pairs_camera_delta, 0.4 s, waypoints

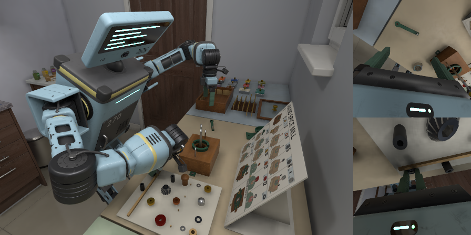R -91 212 773, -41 69 59, -40 45 -80, 16. L 161 -96 998, 2 88 47, 10 47 -88, 110. Base. Camera 577, -3 -88 -48

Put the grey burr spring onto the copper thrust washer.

R: position x=+96 y=-98 z=-22 rotation rx=+0.4 ry=+11.9 rz=+6.6 grip=-16
